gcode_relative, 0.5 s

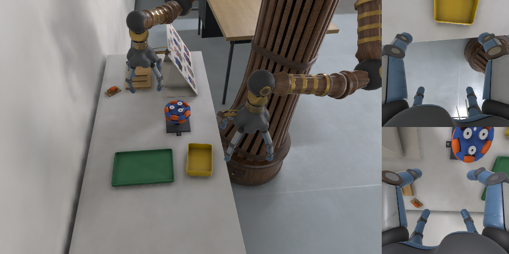R 692 -265 220, 0 0 -100, 99 11 0, 147, tips 0 -86 179, 81 0 179, 0 81 179, -81 0 179. L 642 265 197, 0 0 -100, 0 -100 0, 195, tips 0 110 179, 110 0 179, 0 -110 179, -110 0 179. Base. Camera 1257 544 991, -49 -45 -75, -69 72 2

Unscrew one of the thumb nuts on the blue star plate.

T1 G91 G1 X-10.6 Y34.4 Z-8.9 A0.2 B0.3 C-35.4 S116.8
T1 M100 (thumb) 0.0 11.8 0.1
T1 M100 (index) -9.7 0.0 0.2
T1 M100 (middle) 0.0 -9.7 0.2
T1 M100 (ring) 9.9 0.0 0.2
